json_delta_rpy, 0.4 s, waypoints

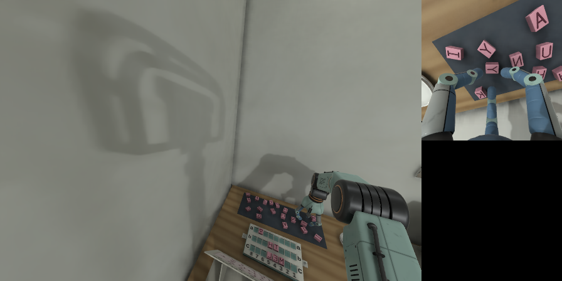R 517 -340 40, 0 0 -100, 98 17 0, 38, tips 0 -27 146, 24 14 147, -23 14 147. Base. Camera 65 203 742, 90 -7 -44, -7 -100 0

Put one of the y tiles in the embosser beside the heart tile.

{"arm": {"position": {"x": -0.1, "y": -0.1, "z": -17.0}, "rotation": {"roll": -0.2, "pitch": -0.1, "yaw": -0.2}, "thumb": {"thumb_x": 0.0, "thumb_y": 0.0, "thumb_z": 0.1}, "index": {"index_x": 0.1, "index_y": 0.0, "index_z": 0.0}, "middle": {"middle_x": 0.2, "middle_y": 0.0, "middle_z": -0.2}}, "base": {"forward": -0.6, "left": 0.2, "turn_left": 0.0}}
